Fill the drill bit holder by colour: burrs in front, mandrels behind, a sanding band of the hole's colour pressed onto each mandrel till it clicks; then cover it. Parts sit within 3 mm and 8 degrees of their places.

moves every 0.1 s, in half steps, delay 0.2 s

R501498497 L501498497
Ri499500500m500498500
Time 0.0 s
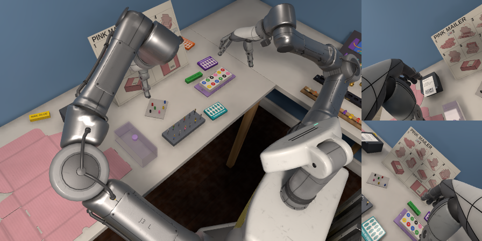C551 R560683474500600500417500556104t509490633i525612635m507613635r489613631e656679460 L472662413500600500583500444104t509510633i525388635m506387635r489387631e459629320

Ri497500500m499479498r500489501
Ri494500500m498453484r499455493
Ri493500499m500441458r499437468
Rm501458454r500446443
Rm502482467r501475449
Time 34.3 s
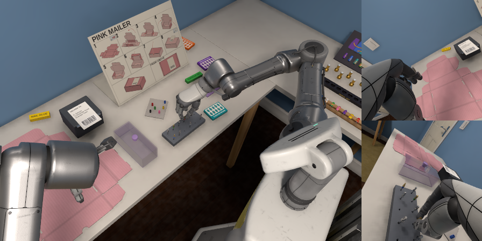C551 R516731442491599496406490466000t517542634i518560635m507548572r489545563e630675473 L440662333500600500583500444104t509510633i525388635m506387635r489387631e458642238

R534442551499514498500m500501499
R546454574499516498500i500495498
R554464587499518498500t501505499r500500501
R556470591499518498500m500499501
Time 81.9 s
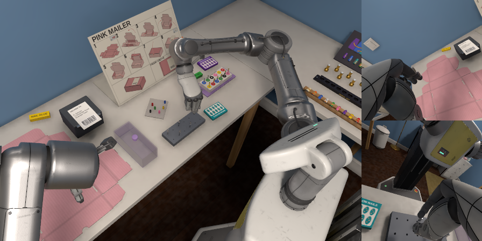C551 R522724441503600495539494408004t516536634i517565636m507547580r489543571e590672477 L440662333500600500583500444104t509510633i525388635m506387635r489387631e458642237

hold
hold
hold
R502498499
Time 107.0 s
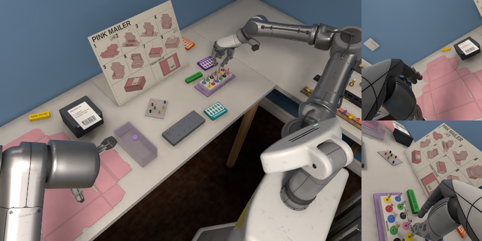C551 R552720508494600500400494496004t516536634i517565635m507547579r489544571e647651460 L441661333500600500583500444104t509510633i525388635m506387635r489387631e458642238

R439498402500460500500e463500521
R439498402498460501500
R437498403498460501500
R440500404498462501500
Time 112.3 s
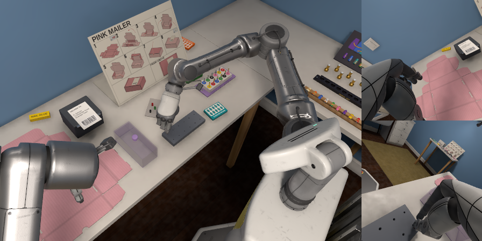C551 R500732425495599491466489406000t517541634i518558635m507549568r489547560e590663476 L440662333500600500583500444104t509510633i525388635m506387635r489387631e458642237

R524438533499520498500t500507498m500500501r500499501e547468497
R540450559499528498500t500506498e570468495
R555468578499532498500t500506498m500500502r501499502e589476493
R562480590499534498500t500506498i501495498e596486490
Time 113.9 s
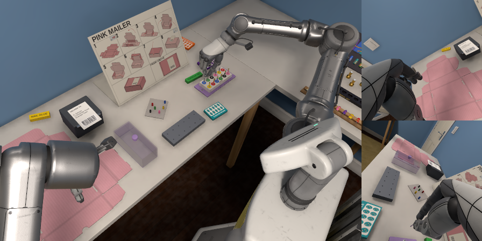C551 R542713489493600493407491464000t517541634i518559635m507548571r489546563e642651462 L441662333500600500583500444104t509510633i525388635m506387635r489387631e458642237

R561498593501534497500t500506499
R561500593501534497500t500506499
R559502588501534497500t500506498
R547526571501532497500t500506498
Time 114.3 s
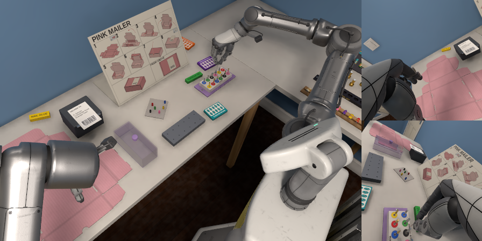C551 R554713508493600495401492486000t517541634i518559635m507548571r489545563e646651460 L441661333500600500583500444104t509510633i525388635m506387635r489387631e458642237

R533548549502528499500t500506498
R517558523502520499500t499505498
R506548504502512499500t499505498
R498526496502506499500t499506498
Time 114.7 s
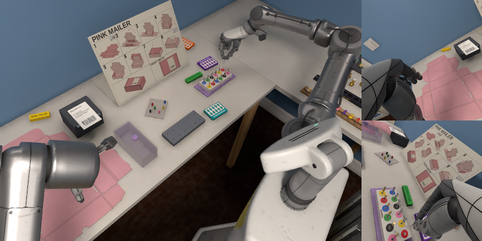C551 R562721520493600496400493506000t517541634i518559635m507548571r489545563e647652460 L441661333500600500583500444104t509510633i525388635m506387635r489387631e458642237

R500508496t499506499
Rt499506499
R501498497t499506498
Rt499506498
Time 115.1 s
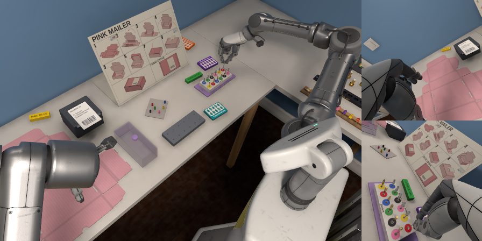C551 R562725520493600496401493509000t517541635i518559635m507548571r489545563e647652460 L441661333500600500583500444104t509510633i525388635m506387635r489387631e458642238

Rt499506498
R498496496t499506498
Rt499506498
Rt499506498
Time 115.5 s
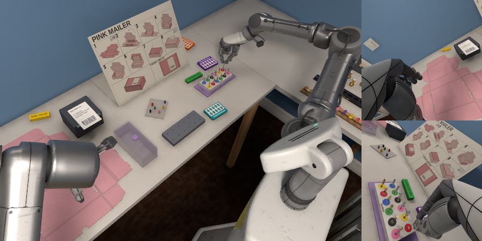C551 R562725520493600496401493509000t517541634i518559635m507548571r489545563e647652460 L441661333500600500583500444104t509510633i525388635m506387635r489387631e458642238

Rt499506498
Rt499506498
Rt499506498
R501502497t499506498
R503510497t499506498
R503516497t499506498
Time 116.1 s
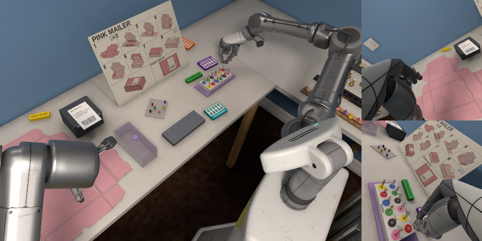C551 R561725520493600497401493509000t517541634i518559635m507548571r489545563e647652460 L441661333500600500583500444104t509510633i525388635m506387635r489387631e458642238

R503518497t499506498
R501518497t499503499i500497499
R501516497t500500501i500499500
R501512497t500499500i500501500
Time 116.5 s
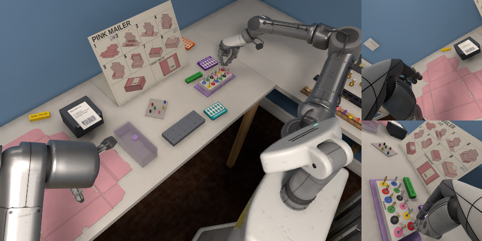C551 R562729519493600496401493509000t517541634i518559635m507548571r489545563e646653461 L441661333500600500583500444104t509510633i525388635m506387635r489387631e458642238

hold
R499500498t500499499i500501500
Ri500502500
Rt500497500i500504500
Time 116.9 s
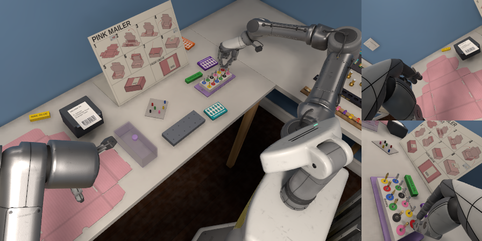C551 R562731519493600496401493509000t517540634i518560635m507548571r489545563e646653461 L441661333500600500583500444104t509510633i525388635m506387635r489387631e458642237

hold
Ri499503500m500499503r500499504
R501484497t500499500m500499506r500499506
R501462497r500499506
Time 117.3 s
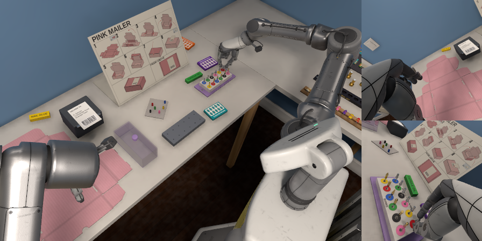C551 R562731519493600496401493509003t516537634i518564635m507548571r489545563e646653461 L441661333500600500583500444104t509510633i525388635m506387635r489387631e458642237

R488444488t500498500i500501500m499500505r500500504
R467438471i500501500
R441450452501500497500m500500502r500500502
R421474437m500500501
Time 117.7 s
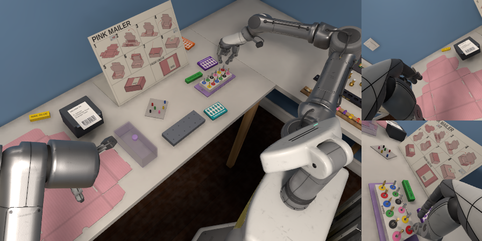C551 R559722517493600497401493509005t516535634i517565635m507547579r489544570e647652460 L441661333500600500583500444104t509510633i525388635m506387635r489387631e458642237

R409494429501498497500m500500501
R407502425501498497500
R407504425e460506522
R409508424502500499500
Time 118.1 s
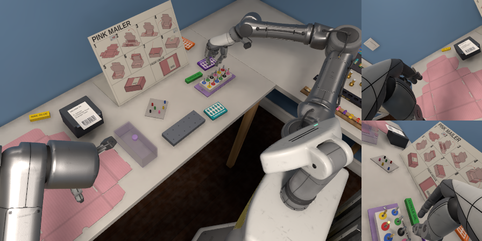C551 R542719504496600497400496508005t516535634i517566635m507547580r489544571e643653463 L440662333500600500583500444104t509510633i525388635m506387635r489387631e458642238

R409512424504500498500
R412520425
R411526428502500499500
R412530430
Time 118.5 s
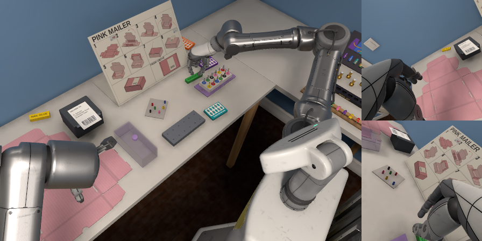C551 R525722491498600499400498508005t516535634i517566635m507547580r489544571e636654466 L441661333500600500583500444104t509510633i525388635m506387635r489387631e458642238

R414532431501498497500
R418532434e415524525
R427528440
R443522451
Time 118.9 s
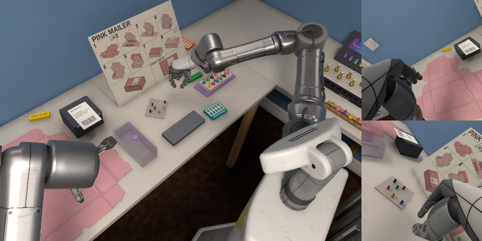C551 R505729476500600499400500507005t516535634i517566635m507547580r489544571e617660474 L440662333500600500583500444104t509510633i525388635m506387635r489387631e458642238

R466514469502500499500
R485506487
hold
R502498499
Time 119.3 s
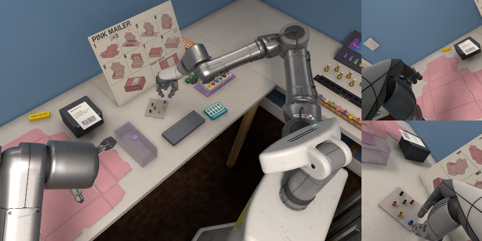C551 R497733469501600500400501507005t516535634i517566635m507547580r489544571e609662476 L440662333500600500583500444104t509510633i525388635m506387635r489387631e458642238

hold
hold
hold
R503498501
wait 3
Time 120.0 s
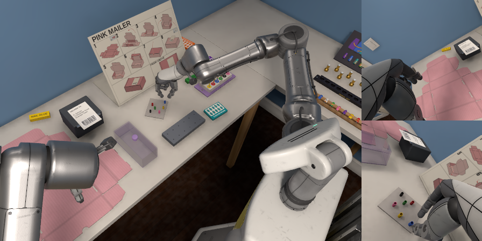C551 R496733469500600500400500507005t516535634i517566635m507547580r489544571e608663476 L440662333500600500583500444104t509510633i525388635m506387635r489387631e458642237

R498514496
R497526493
R497530493
R500524496
R502516499
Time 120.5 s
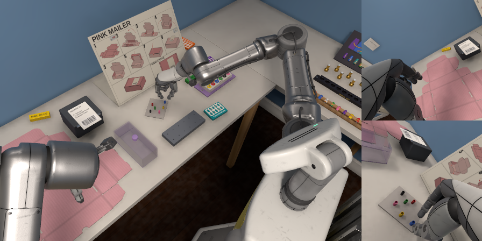C551 R496736468500600500400500507005t516535634i517566635m507547580r489544571e607665476 L440662333500600500583500444104t509510633i525388635m506387635r489387631e458642238

R502510499
R502504499
hold
R502498499
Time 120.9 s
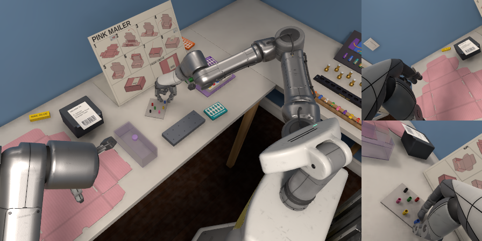C551 R496739468500600500400500507005t516535634i517566635m507547580r489544571e606667476 L441662333500600500583500444104t509510633i525388635m506387635r489387631e458642237

Rt500503500i500497500
Rt501504500i500496500
Ri500495500
Rt501504500i501495500
Rt501504500i501495500
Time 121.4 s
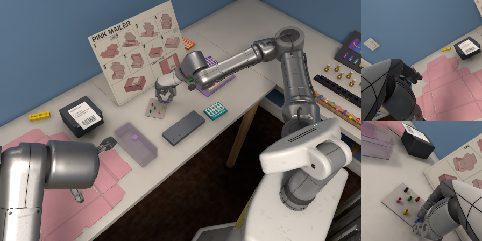C551 R496740468500600500400500507001t516538634i517563636m507547580r489544571e607667476 L440662333500600500583500444104t509510633i525388635m506387635r489387631e458642237

Rt500499500i500499500
Rt500502499i500497499m500500499r500500498
Rm500500498r500500497
Rt501505499i501496499m500500497
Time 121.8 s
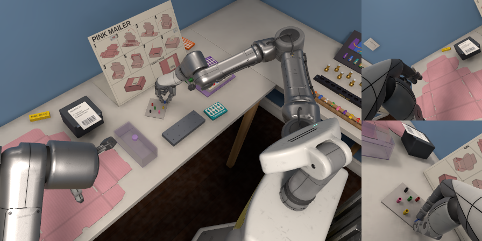C551 R496739468500600500400500507000t517539635i518561636m507547580r489544571e607667476 L440662333500600500583500444104t509510633i525388635m506387635r489387631e458642238

Rr500500498
Rm500500498
Ri500496499
hold
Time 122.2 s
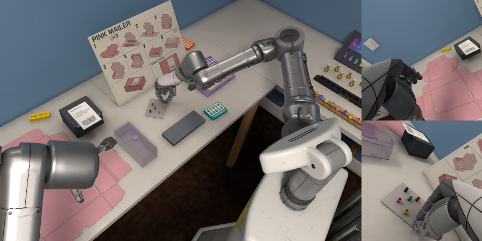C551 R496740468500600500400500507000t517539634i518560636m507547577r489544568e607667476 L440662333500600500583500444104t509510633i525388635m506387635r489387631e458642238

R502492499t501507498i501492497m500500499r500501499
R502478499t501509497i502490496m500500497r500500497
R509458505495500502500t501510497r500500497
R523444516488502503500t501510497i501491497m500500497r500500497
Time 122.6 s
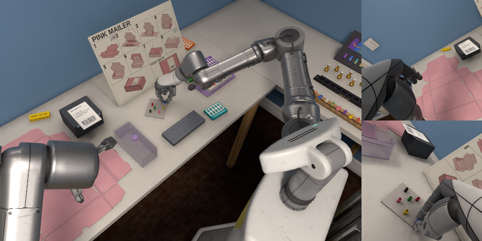C551 R496739468500600500400500507000t517539634i517559636m507547576r489544567e607666476 L440662333500600500583500444104t509510633i525388635m506387635r489387631e458642238

R541444534480502505500t501509497m500500497r500501497
R563458553476502504500t501509497m500500497r500501497
R577470564473502503500
R583476568473502503500t501509498m500501497r500501498
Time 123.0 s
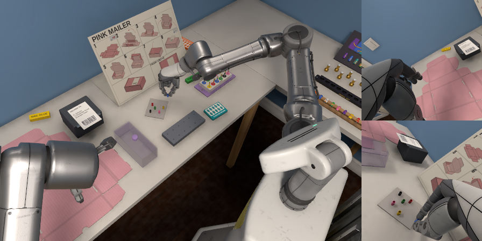C551 R501729473498600491400499508000t517540634i517559636m507547572r489545563e616660474 L440662333500600500583500444104t509510633i525388635m506387635r489387631e458642237

R582478566471502504500
R582478566471502504500e536492488
R582478566471500504500
R582476566471500504500
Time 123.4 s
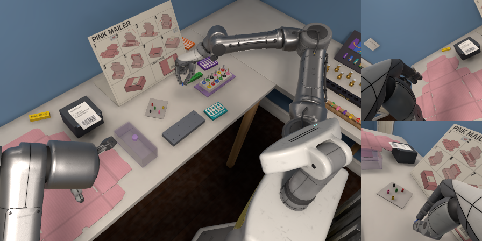C551 R516725484495596474400497509000t517540634i517559636m507548569r489546561e626658471 L441661333500600500583500444104t509510633i525388635m506387635r489387631e458642237

R578486562473500503500
R568502555476502504500
R550520539479502503500
R529534520485500500500
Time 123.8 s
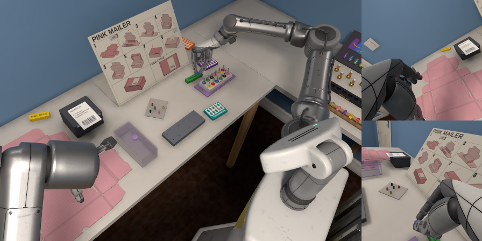C551 R533720498490588454401494511000t517540635i517559636m507548569r489546561e631659470 L441661333500600500583500444104t509510633i525388635m506387635r489387631e458642237

R510532507
R502516499497500499500
R501502497
hold
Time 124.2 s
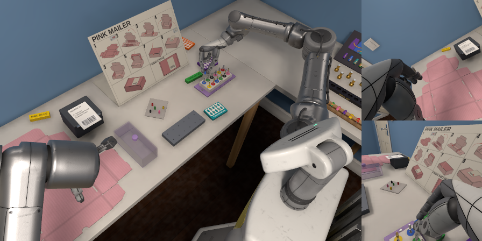C551 R539726502489584447401494512000t517540635i517559636m507548569r489546561e630662471 L441661333500600500583500444104t509510633i525388635m506387635r489387631e458642237

hold
hold
hold
R500498496
hold
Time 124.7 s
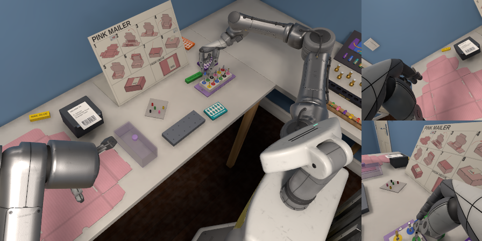C551 R539726502489584446401495512000t517540635i517559636m507548569r489546561e630662471 L441661333500600500583500444104t509510633i525388635m506387635r489387631e458642237

hold
hold
R500498491
R502500484
R501502482
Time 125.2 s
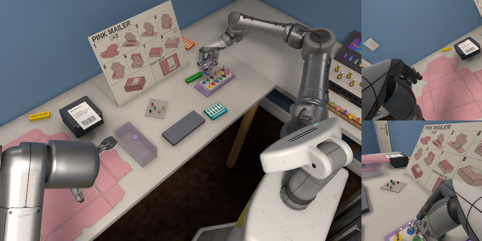C551 R539726501489584446401495512000t517540635i517559636m507548569r489546561e630662471 L441661333500600500583500444104t509510633i525388635m506387635r489387631e458642237

R501504487
R501504493
R500502496
R500500496
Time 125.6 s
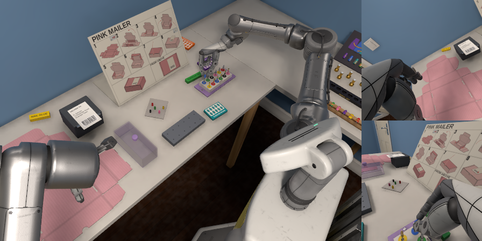C551 R539727499489584447401495512000t517540635i517559636m507548569r489546561e631662470 L441661333500600500583500444104t509510633i525388635m506387635r489387631e458642237

R499498494
R501498493
R501498493
R500500496
